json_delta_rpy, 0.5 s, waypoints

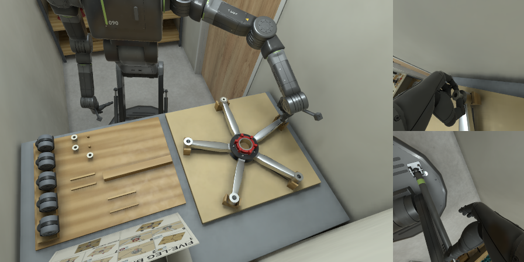R -42 -211 488, -65 53 -54, 3 -69 -72, 96, tips 15 -12 123, 21 106 124, 4 106 125, -12 107 122, -28 104 102. L 316 693 907, 0 -6 -100, 85 -52 4, 3, tips 18 -33 106, 19 -58 108, 7 -45 62, -10 -43 55, -22 -42 51. Base. Camera 950 166 1776, -53 12 -84, 6 99 11

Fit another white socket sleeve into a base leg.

{"right": {"position": {"x": -0.2, "y": 0.3, "z": 0.1}, "rotation": {"roll": 0.1, "pitch": 0.0, "yaw": 0.0}, "thumb": {"thumb_x": -0.2, "thumb_y": 0.1, "thumb_z": 0.0}, "index": {"index_x": 0.0, "index_y": -0.1, "index_z": 0.0}, "middle": {"middle_x": -0.1, "middle_y": 0.0, "middle_z": 0.0}, "ring": {"ring_x": -0.1, "ring_y": -0.1, "ring_z": 0.0}, "little": {"little_x": -0.1, "little_y": -0.1, "little_z": 0.0}}, "left": {"position": {"x": 0.7, "y": -0.4, "z": -2.3}, "rotation": {"roll": 2.4, "pitch": 3.5, "yaw": 0.1}, "grip": 0.00, "thumb": {"thumb_x": 0.6, "thumb_y": -5.9, "thumb_z": -3.8}, "index": {"index_x": 1.1, "index_y": 8.4, "index_z": -4.4}, "middle": {"middle_x": 0.0, "middle_y": 0.8, "middle_z": 0.5}, "ring": {"ring_x": -0.1, "ring_y": -0.3, "ring_z": -0.3}, "little": {"little_x": 0.4, "little_y": 0.0, "little_z": 0.1}}}
